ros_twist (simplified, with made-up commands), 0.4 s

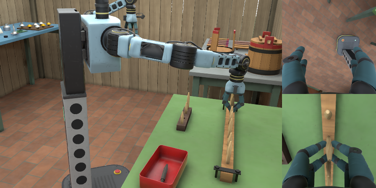R 570 -368 97, 0 0 -100, 81 -58 0, 9, tips 19 -12 130, 19 12 131, -19 7 128, -19 -5 128. L 308 397 305, 0 0 -100, 0 -100 0, 112, tips 19 66 131, 19 -66 131, -19 -66 131, -19 66 131. Base. Camera -198 -1351 642, 29 88 -38, 95 -31 1

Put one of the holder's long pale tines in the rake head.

right_twist: {linear: {x: 0.000, y: 0.002, z: -0.024}, angular: {x: 0.00, y: 0.00, z: 0.00}}
right_gripper: {position: 0.000}
right_thumb: {thumb_x: 0.000, thumb_y: 0.000, thumb_z: 0.000}
right_index: {index_x: 0.000, index_y: 0.000, index_z: 0.000}
right_middle: {middle_x: 0.000, middle_y: 0.000, middle_z: 0.000}
right_ring: {ring_x: 0.000, ring_y: 0.000, ring_z: 0.000}
left_twist: {linear: {x: 0.000, y: 0.000, z: 0.000}, angular: {x: 0.00, y: 0.00, z: 0.00}}
left_gripper: {position: 0.112}
left_thumb: {thumb_x: 0.000, thumb_y: 0.000, thumb_z: 0.000}
left_index: {index_x: 0.000, index_y: 0.000, index_z: 0.000}
left_middle: {middle_x: 0.000, middle_y: 0.000, middle_z: 0.000}
left_ring: {ring_x: 0.000, ring_y: 0.000, ring_z: 0.000}
cmd_vel: {linear: {x: 0.000, y: 0.000}, angular: {z: 0.000}}
